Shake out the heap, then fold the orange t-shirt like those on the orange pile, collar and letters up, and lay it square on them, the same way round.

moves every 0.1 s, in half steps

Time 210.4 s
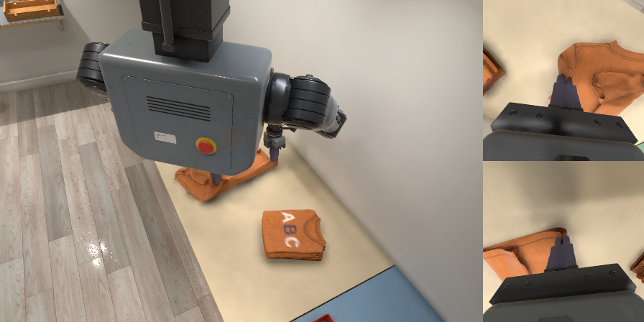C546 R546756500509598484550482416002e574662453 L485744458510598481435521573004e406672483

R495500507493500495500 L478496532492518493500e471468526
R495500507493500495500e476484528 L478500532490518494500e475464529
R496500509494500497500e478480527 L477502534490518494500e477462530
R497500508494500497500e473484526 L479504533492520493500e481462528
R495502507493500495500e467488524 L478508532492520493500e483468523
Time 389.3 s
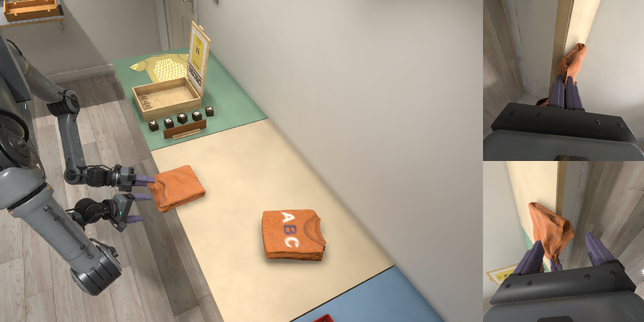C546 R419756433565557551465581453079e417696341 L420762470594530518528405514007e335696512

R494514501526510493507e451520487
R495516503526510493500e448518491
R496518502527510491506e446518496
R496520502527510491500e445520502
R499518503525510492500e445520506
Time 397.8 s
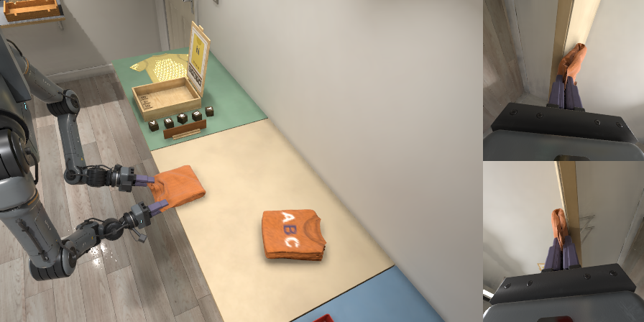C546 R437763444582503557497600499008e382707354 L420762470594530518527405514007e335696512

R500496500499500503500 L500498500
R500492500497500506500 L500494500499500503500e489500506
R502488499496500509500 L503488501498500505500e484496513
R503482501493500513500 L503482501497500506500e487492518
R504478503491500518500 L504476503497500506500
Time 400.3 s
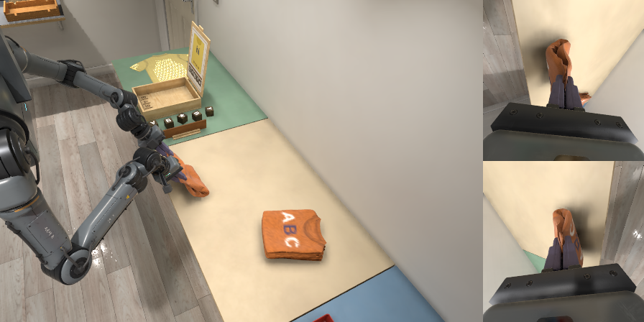C546 R454735452539584537423552463008e390707354 L439732480557582498576447537007e341677533

R517490507488500520500 L517492507490500523500
R516492505490500519500 L516494505491500521500e554484487
R513492507493500517500 L513494507493500517500e546478494
R505496506495500512500 L507498505496500513500e534484496
R504498503497500506500 L505498502497500508500
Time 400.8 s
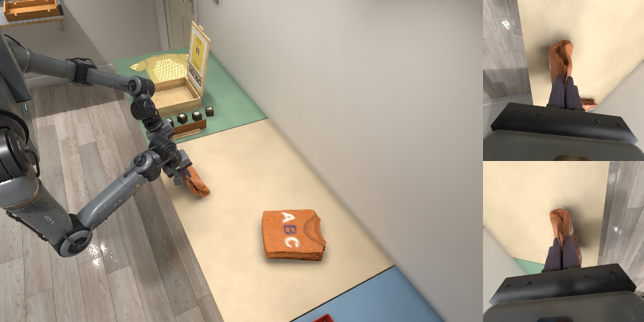C546 R458733454525592530416536459008e386707373 L443731482543590492584464541007e353674530

R502500499497500504500
L500500500499500503500
hold
hold
hold
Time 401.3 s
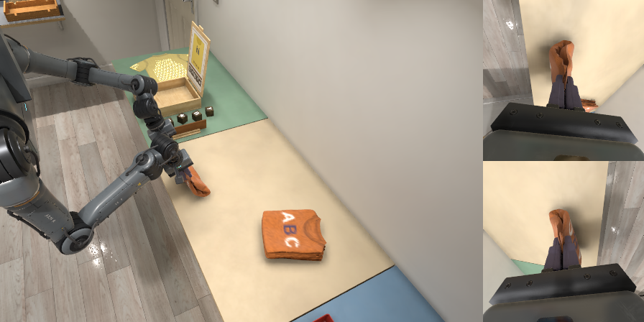C546 R458733454524593529415534459008e386707374 L444731482541591491585466541007e355673530

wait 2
R500498500 L500498500
R500490500e500490500 L500490500e498490501
R500476500e500474500 L500476500e498474501
R500462500e500462500 L500462500e498462501
R500452500e499458503 L500452500e501456502
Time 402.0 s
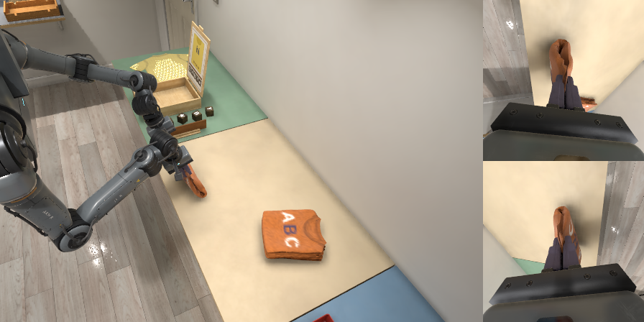C546 R458728454524593529415534459008e386702374 L444725482541591491585466541007e355668530

R500450500e500458504 L500450500e503456501
R500452500e501458502 L500454500e501458502
R500456500e500460500 L500458500e500458500
R500460500e500460500 L500460500e500460500
R500462500e500460500 L500460500e500460500
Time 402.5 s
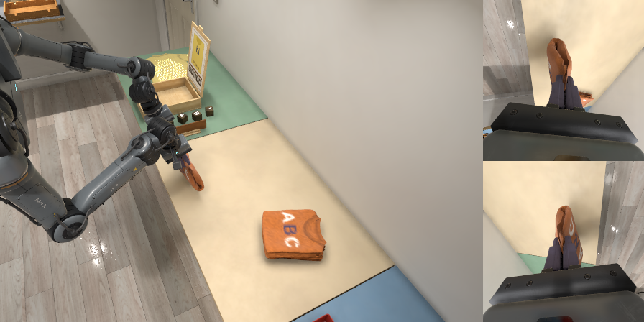C546 R458715454524593529415534459008e386691374 L444713482541591491585466541007e355657530

R500462500e500460500 L500462500e498460501
R500468500e499460498 L500470500e496464500
R500482500e498470496 L500484500e495474498
hold
hold
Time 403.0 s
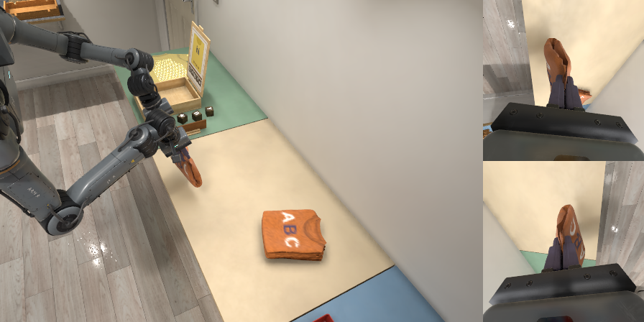C546 R458709454524593529415534459008e386682374 L444706482541591491585466541007e354649530

L500498500
hold
hold
R500500500
hold
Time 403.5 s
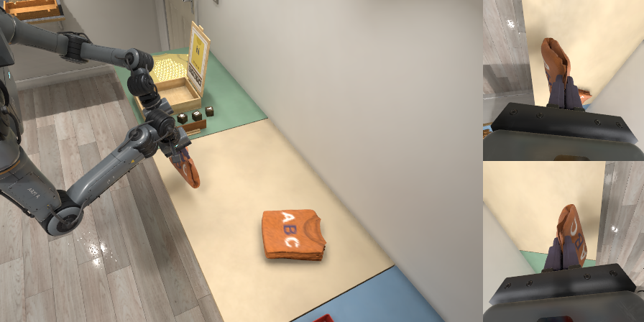C546 R458709454524593529415534459008e386682374 L444706482541591491585466541007e355649530

hold
hold
hold
hold
hold
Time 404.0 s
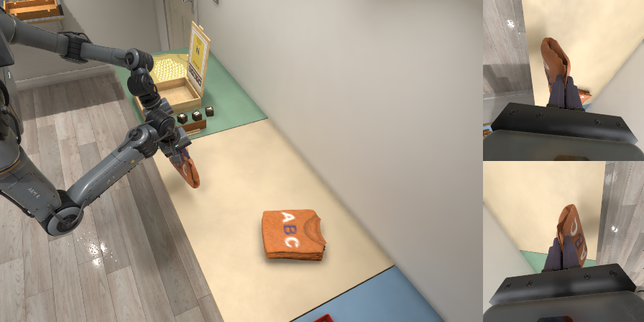C546 R458709454524593529415534459008e386682374 L444706482541591491585466541007e355649530

hold
hold
hold
hold
hold
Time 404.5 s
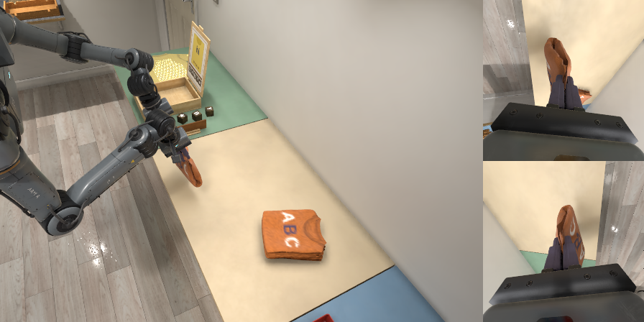C546 R458709454524593529415534459008e386682374 L444706482541591491585466541007e355649530

hold
hold
hold
hold
hold
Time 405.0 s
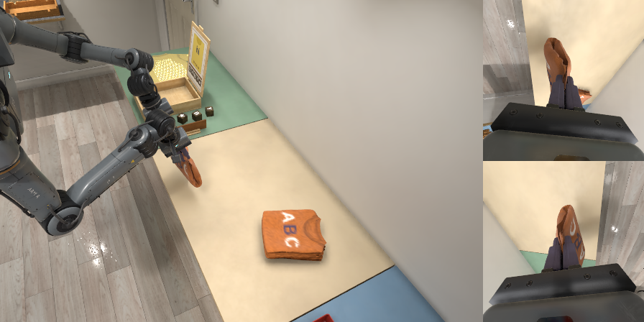C546 R458709454524593529415534459008e386682374 L444706482541591491585466541007e355649530

hold
hold
hold
hold
hold
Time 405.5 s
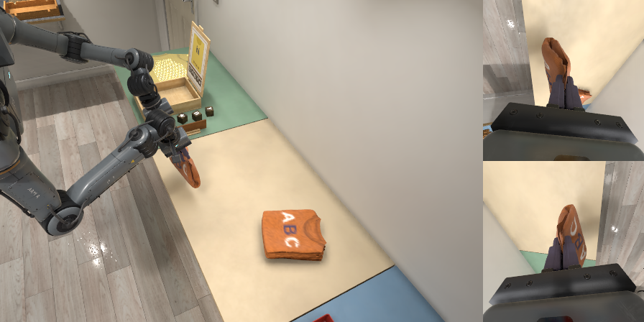C546 R458709454524593529415534459008e386682374 L444706482541591491585466541007e355649530

hold
hold
hold
hold
hold
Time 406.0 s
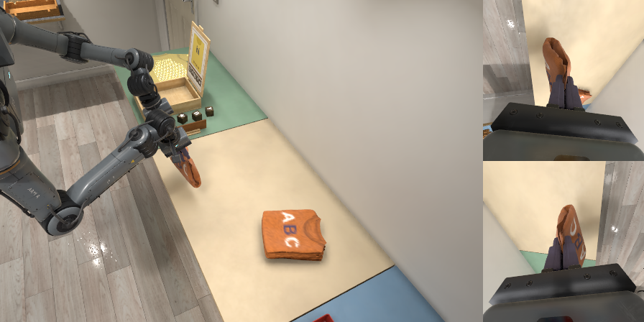C546 R458709454524593529415534459008e386682374 L444706482541591491585466541007e355649530

hold
hold
hold
hold
hold
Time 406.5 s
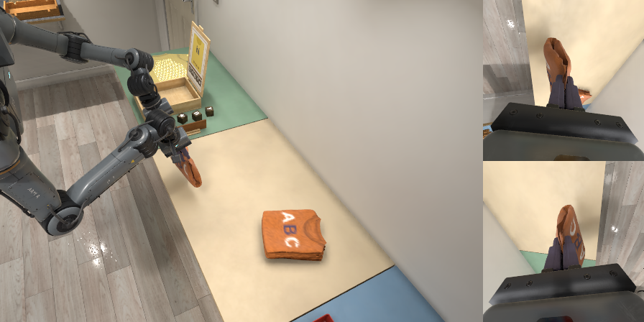C546 R458709454524593529415534459008e386682374 L444706482541591491585466541007e355649530

R500502500502500499500 L500500500501500497500
R498506501501500497500 L500502500
R497512499502500495500 L500508500503500494500
R499516498504500491500 L503508501504500491500
R496514497503500494500 L498508501503500494500
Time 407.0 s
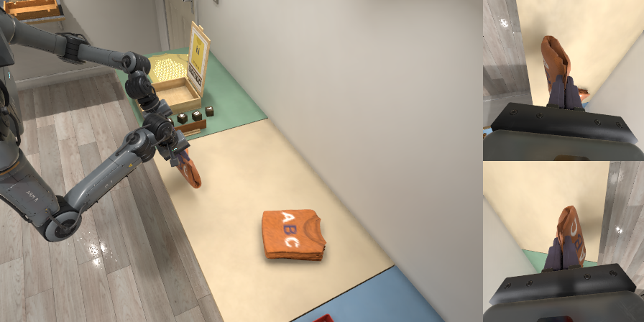C546 R457712454528591531417539460008e386683370 L444707482545589493583461540007e352650531

R497508499503500496500 L499504503503500496500
L501502502501500497500
hold
hold
hold
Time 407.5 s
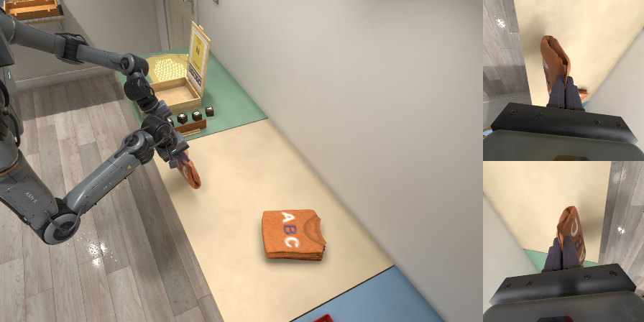C546 R457712454529590532418541460008e386683368 L444708482547588494582459540007e350651531

hold
hold
hold
B501500499
B507497493
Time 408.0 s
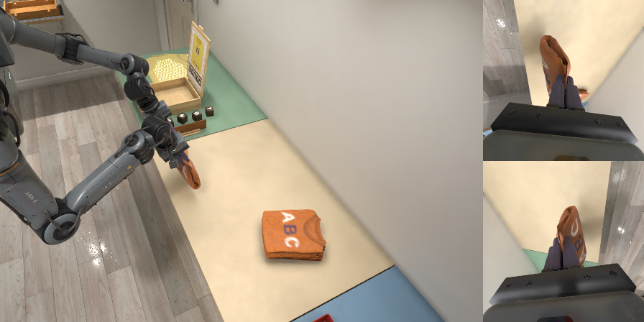C546 R458712454529590532418540460008e386683368 L444708482547588494582459539007e351651531

R500500500 B517491482
B529484469
B539479458
B546475450
B551472445
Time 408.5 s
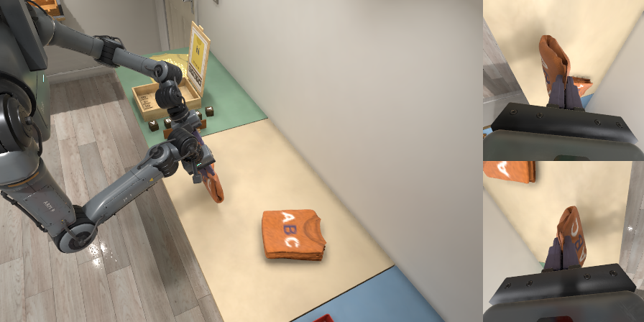C546 R485712436534590527413541473008e399683362 L475708465546588487587459527007e385651528

B554470442
B554470442
B551471444
B546474449
B540478457
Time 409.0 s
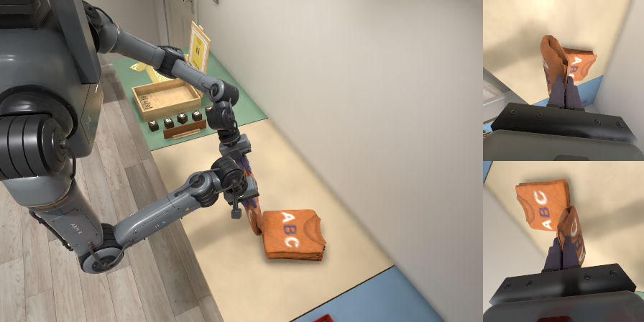C546 R519712402538590519409540492008e419683349 L516708433542588478591459508007e442651514

B531484467
B520490478
B509496490
L496500502
hold
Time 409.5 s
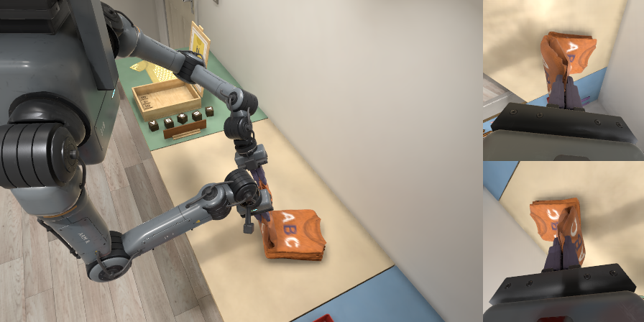C546 R526712393539590517409540497008e425683344 L525708424540588475591459503007e460650507

hold
hold
hold
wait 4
R497500499 L497500499
R496500500 L496500500 B502500500
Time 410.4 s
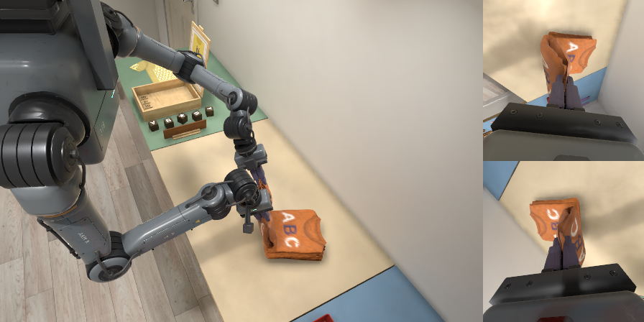C546 R526712393539590517409540497008e425683343 L525708424540588475591459503007e459651507

R493500499 L493500499 B503501500
R493500499 L491498500 B505501499
R487500500 L487500500 B506500499
R487500500 L487500500 B507500499
R486500498 L486500498 B508501499
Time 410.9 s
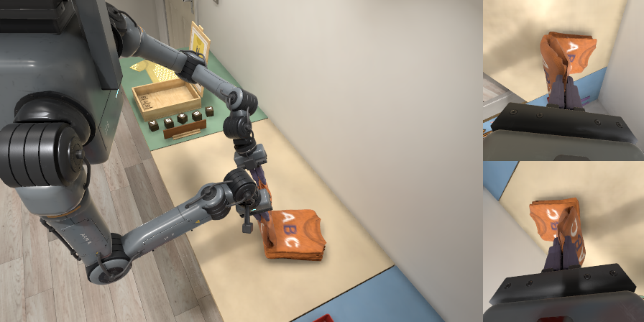C546 R526712393539590517409540497008e426683342 L525708424540588475591459503007e461651508

R482500500 L482500500 B509501498
R481500499500498500500 L479500499500498500500 B510501498
R478500498 L478500498 B511501499
R478498500 L477500499 B512501499
R475500500 L475500500 B512501498
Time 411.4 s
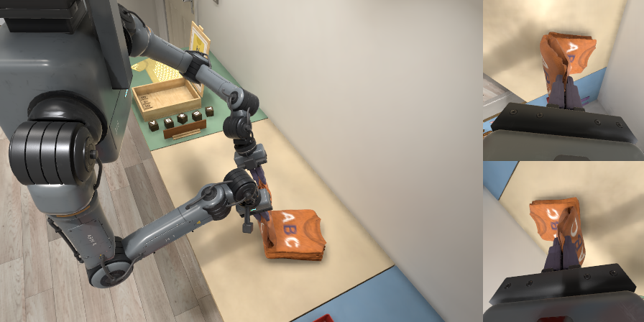C546 R526712393539590517409541497008e427683340 L525708424541588475591459503007e465652510

R474500498 L471500497 B513501497
R472500499 L470500500 B514501498
R472500499500498500500 L473500500 B515501498
R470500500 L470500498500498500500 B516501498
R470500498 L467500497 B516501497
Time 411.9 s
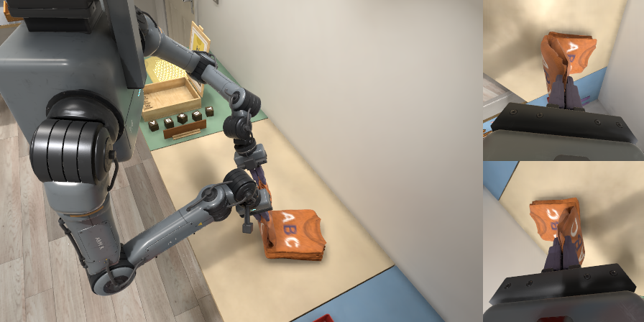C546 R526712393540590517409541497008e430683335 L525708424541588475591459503007e471653512

R470500498 L468500499 B516501497
R468500499 L468500499 B516501498
R468502499 L468500499 B516502498
R468500499500498500500 L465500498 B516502497
R466500500 L466502500501498502500 B517501497
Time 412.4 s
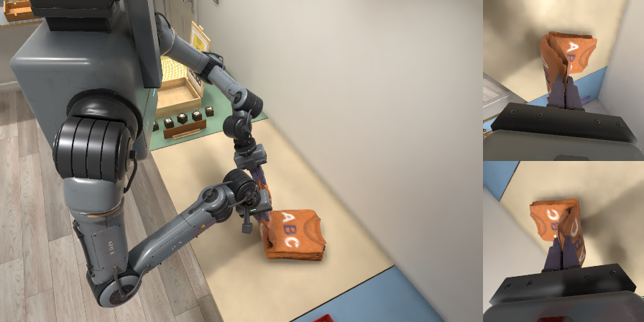C546 R525712393540590517409541497008e434681328 L524708424540588475591459502007e478655515

R467500497 L468500499 B517501498
R469500496 L469500496 B516501498
R469500501 L466502500 B516501497
R469500501501498502500 L466500500500500500500 B516501497
R472498499 L472500499500498500500 B515502498
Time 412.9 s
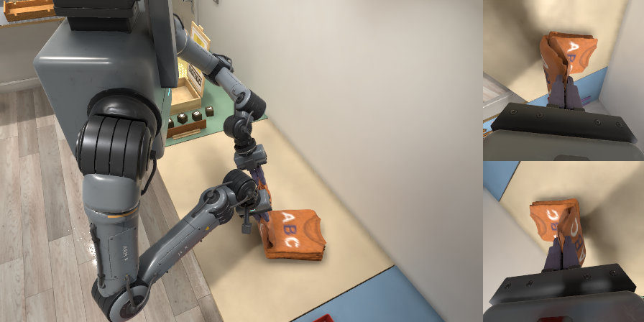C546 R525712393539590517409541497008e440679320 L525708424540588475591459502007e485657515

R470500500 L470500500 B515502498
R472500499 L470500498 B514501498
R476500497 L474500498 B514501498
R475500500 L474502498 B513501498
R478500500500498500500 L475500500 B512501498
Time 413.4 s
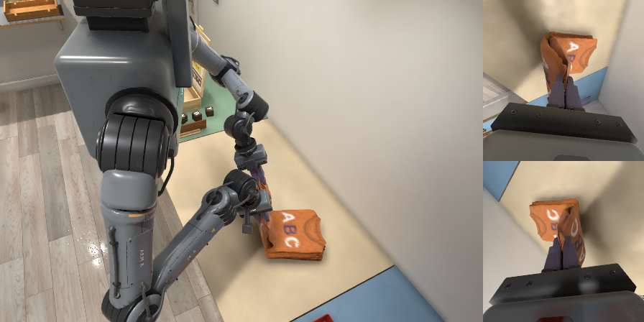C546 R526712393539590517409540498008e450675312 L525708424540588475591459503007e492659516

R478502498 L478500498500498500500 B511501498
R479502499 L479502499 B510501499
R482498500 L482500500 B509500499
R484500499 L485500501 B508500499
R487500498 L487500498 B507501499
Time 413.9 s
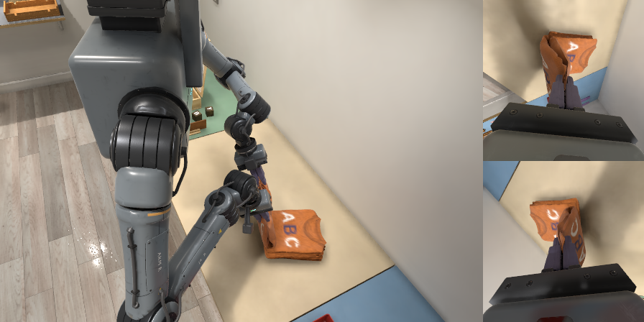C546 R526712392539590517409540497008e460671305 L525708423540588475591459503007e496660515

R488500502 L489500501 B505501499
R489500501 L491500500 B504500499
R493500499 L492500497 B503500499
R496500500 L495500498 B502500500
hold
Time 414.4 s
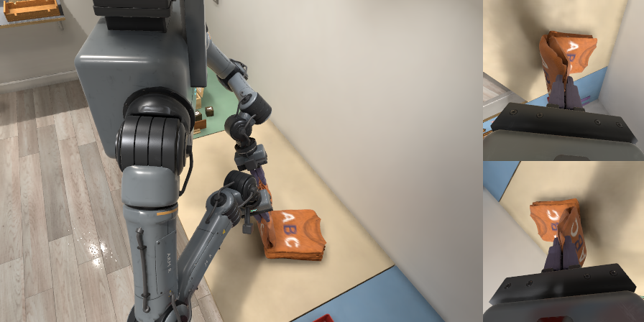C546 R526712393539590517409540497008e465669302 L525708424540588475591459503007e498661514

hold
hold
hold
hold
hold
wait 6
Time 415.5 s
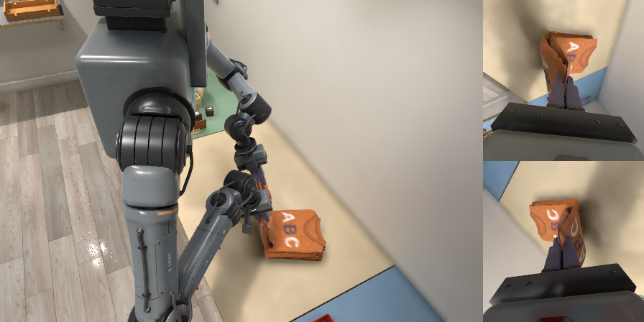C546 R525712393539590517409540497008e465670302 L525708424540588475591459503007e498661514

R496502497 L502504499
R492506497 L505508497501500502500
R486510494499500503500 L509512495500500504500
R483514493500500504500 L515516494
R486512498501502506500 L517514498500502504500
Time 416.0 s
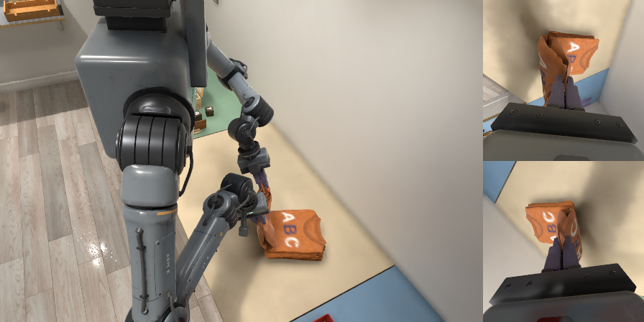C546 R522715392537591517408538497008e464668301 L527711423538589475592462503007e498661515

R496506500501502506500 L520508499501502506500
R510502502500500504500 L526502498500500504500e522492491
R518502500498500505500 L524500499499500507500e529484496
R529502499498500505500 L527498500499500507500e533476499
R533502499499500507500 L528500501501500506500e538472503
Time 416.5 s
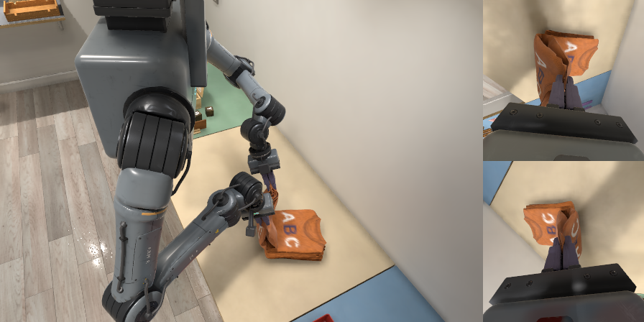C546 R527716392532593516406533497008e448675315 L534711422532591475594467502007e504657514

R536500499 L528500501501500506500e537472506
R538500500500502504500 L529498503500500504500e528476501
R542500498498500505500 L530498500498500505500e526474502
R538502500499500507500 L529500503499500507500e528470501
R538500500501500506500 L529500503501500506500e522478500
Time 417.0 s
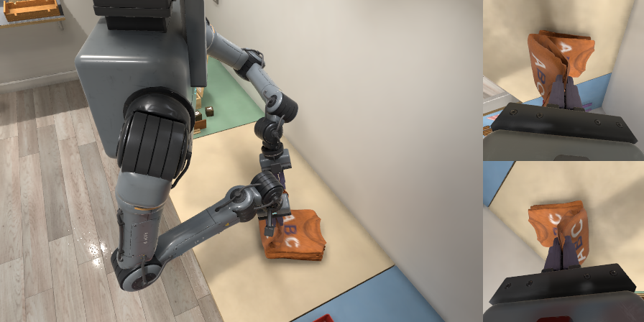C546 R537716392527595517404527497008e445680337 L542711423527593475596472502007e513650514

R534500500501500506500 L528500501499500507500
R530502500499502507500 L525504500500500509500
R530504500498502510500 L525504500500500509500e521482493
R530506500499500512500 L527506500498500510500e527474495
R529510503499500512500 L526510502499500512500e521482493
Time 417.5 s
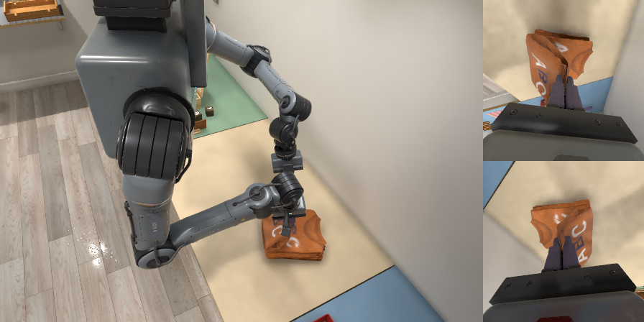C546 R546717392518597516402519498008e452682351 L549713423519595475598481503007e518645513

R525514500498500510500 L525514500499500512500e514492488
R526514498498500510500 L525516500500500509500
R525516500501500511500 L525518500500500509500
R526516502500500509500 L525520500499500512500
R522516500498500510500 L522518500498500510500
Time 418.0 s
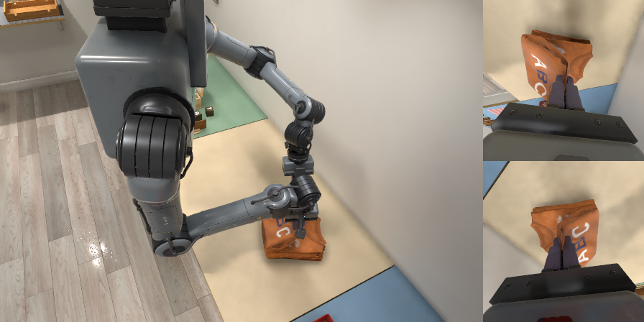C546 R553722392509598516400509497008e461683359 L556718423509596474600491503007e521644509

R521514498499500507500 L519516501499500507500
R514510502500500504500 L514512502501500506500
R507506501500502504500 L507506501
L502502499
hold
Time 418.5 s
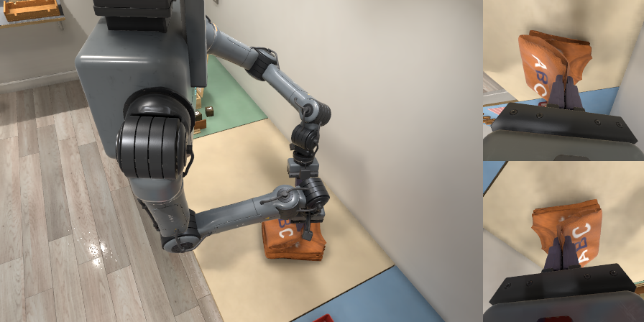C546 R556724392505599516400505498008e466682362 L559720423506596474600494503007e522644506

hold
L500500500
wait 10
Re505500488
Re509502479
Re510502481
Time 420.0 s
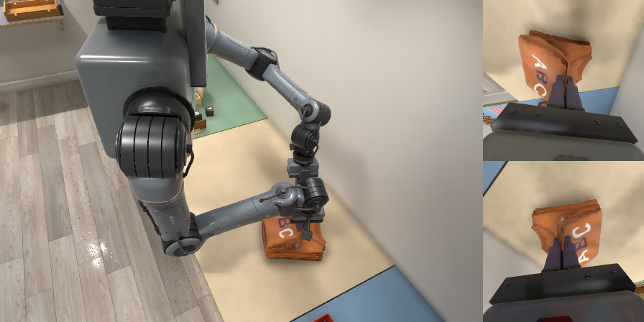C546 R556724392505599516400505498008e467683359 L559720423506596474600494503007e522644506

Re513502482
Re516502483
Re517500484
Re519500485
Re521500484
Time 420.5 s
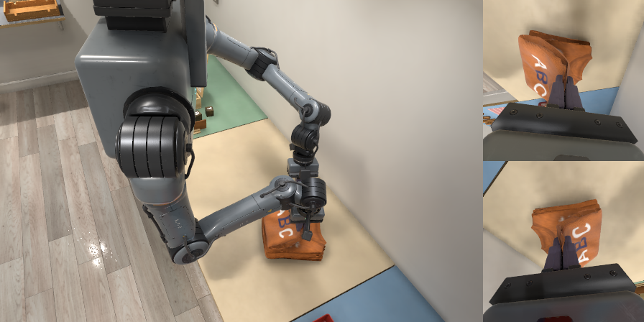C546 R556724392505599516400505498008e471683355 L559720423506596474600494503007e522644506

R504502500499498503500 L503502501499500503500
R506504499500498504500 L507506501500500504500
R512508501499500507500 L512510501499500507500
R513514500499500512500 L513516500499500512500
R517516502500500513500 L518520500500500513500
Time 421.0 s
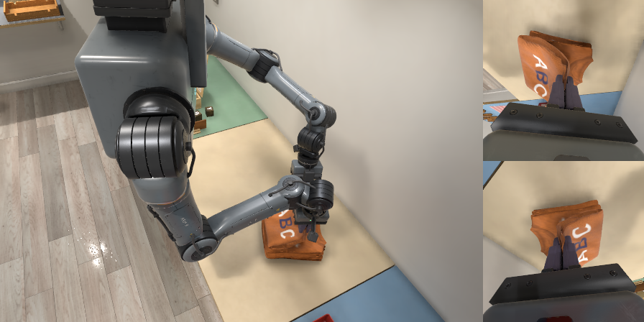C546 R558726392498599516400498497008e476682356 L561723423499597474600502503007e524644504

R519516501498500514500 L520520499500500513500
R518518500499500516500 L518522500499500516500
R518520500499502516500 L516524501499500516500
R516522501499500516500 L514526502499500516500
R513522500501500515500 L514526502499500516500
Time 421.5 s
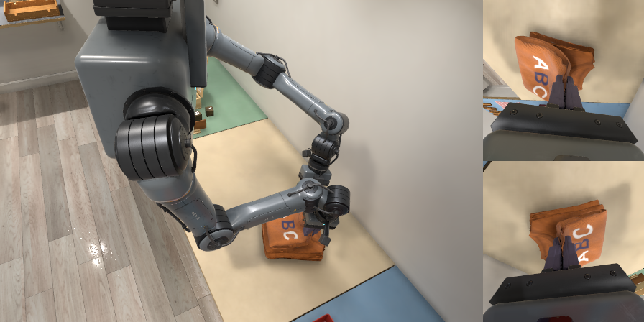C546 R563732392483597515401483497008e486679362 L566730424485595473599517503007e528644494

R513522500500500513500 L513524500501500515500
R512522501498500514500 L511526499501500515500
R511522499498500514500 L509528500498500514500
R509522500500500513500 L509528500500500513500
R507524501500500513500 L507528501500500513500
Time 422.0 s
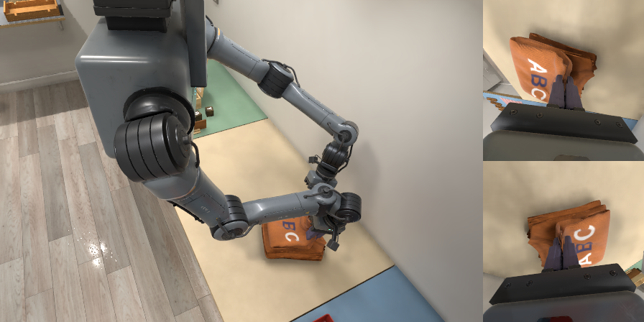C546 R566738393470594515405470497008e496675367 L569737423471592473595530503007e532642478

R506522499499500512500 L504528500499500512500e513482403
R504518500500500509500 L499528498501500511500e504478401
R502516499499502507500 L504518500501500506500e498486418
R502514499499502507500 L513510502e494494449
R503512501501500506500 L511510503500500504500e495498473
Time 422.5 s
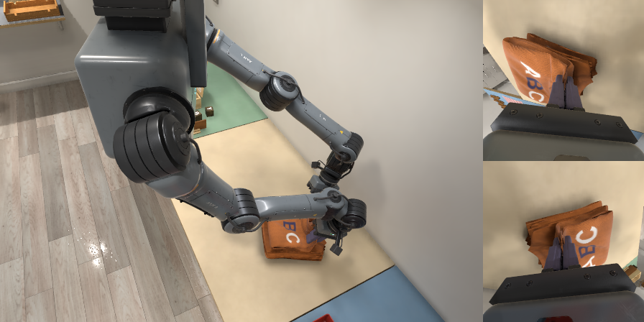C546 R567743393462591515408462498008e503671369 L571743423465590473593537503007e533638456

R504512500500500504500 L505516502501498506500e494504485
R502518499499500507500 L501524502500498509500e488516486
R501518502500500509500 L499520503500500509500e490514494
R501514502 L496512502499502507500e504498512
R500508500499500503500 L496508500500500504500e511488521
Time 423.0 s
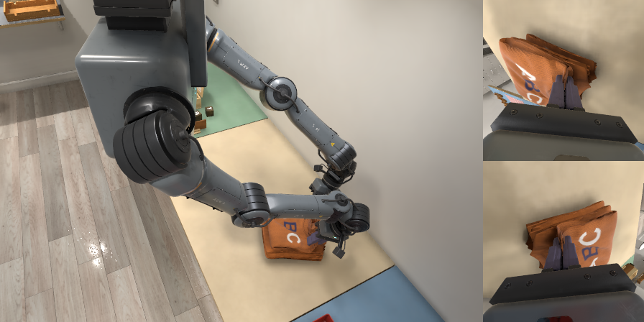C546 R568747393457589515410457498008e509667371 L571746423459587473590544502007e532640454

L495506503
R497504499
hold
hold
hold
R497504499500500500522 L497504499500500500523
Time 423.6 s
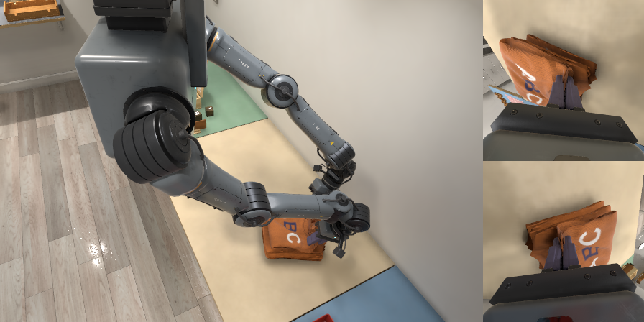C546 R568747393456589515410456498008e510666371 L571747423459587473590544503007e533638456

hold
hold
L496502502
hold
hold
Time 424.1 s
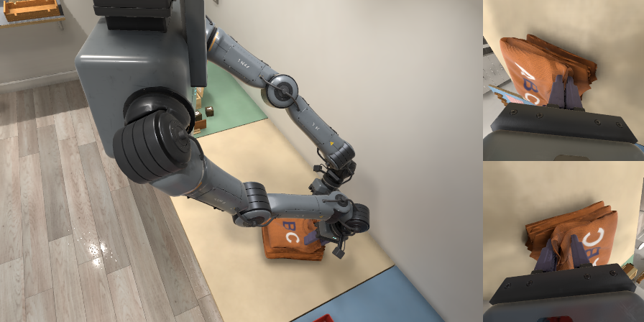C546 R568747393456589515410456498030e510666371 L571747423459587473590544503007e533638456

hold
hold
hold
hold
hold
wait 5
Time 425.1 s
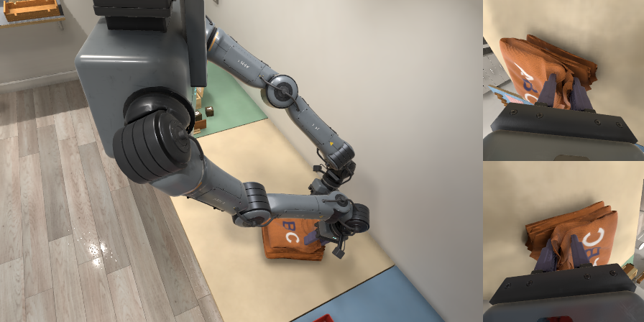C546 R567747393456589515410456498030e510666371 L571747424459587473590544503030e533639456

L503500501
R504500500501500497500 L505502502499500498500
R513500500499500494503 L512502501499502494503e497504495
R521500501500500491500 L521500501502502490503
R528498501500500487504 L525498500501500488504
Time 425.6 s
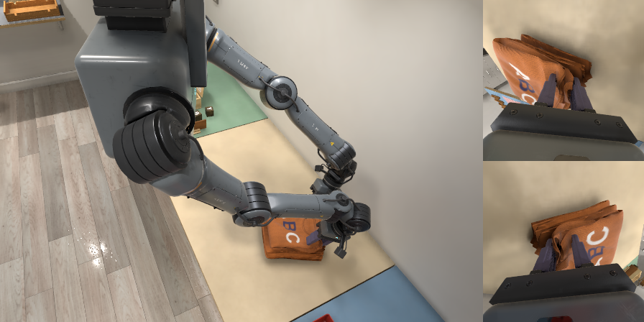C546 R571747393461591515408461498034e510666371 L574747424463589474592539502031e532639455

R528496501501500484500 L525496500501498484500
R522494502501500484504 L522496502501498484504
R516492501500500487500 L514492502500500487500
R511488499499500489504 L509486500501502488504
R509482500500500491500 L507478501502500490500
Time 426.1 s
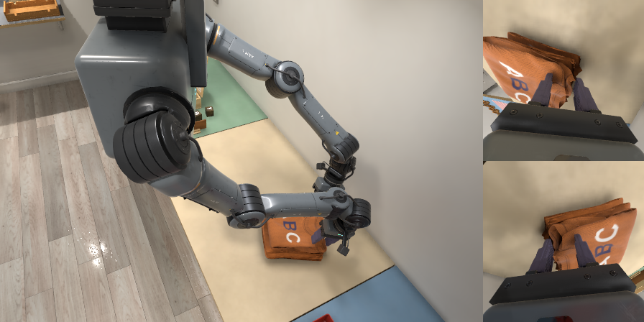C546 R576744393473595515404473498042e507669371 L578745424475593474596527502042e537633463

R506482499501500493500 L506480499501500493500
R503490501 L504488498
Re490508494
hold
Re489508492
